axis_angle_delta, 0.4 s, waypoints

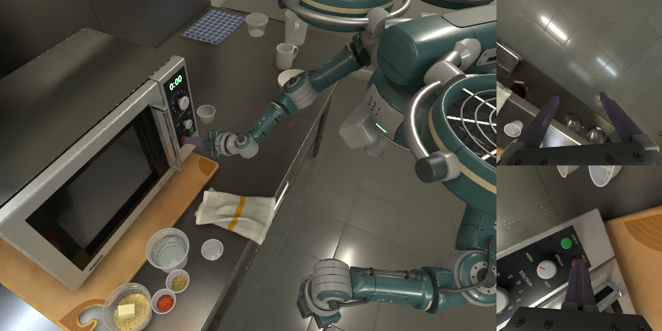R 546 -326 131, 67 -66 -34, 14 56 -81, 0. L 397 295 149, 0 0 -100, 0 100 0, 80. Camera 576 422 897, -19 -60 -78, -95 31 -1

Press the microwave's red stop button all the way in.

right position: 1.1 -0.9 -0.1; rotation: 0.22 -0.07 0.97 0.1; gripper: 0.1
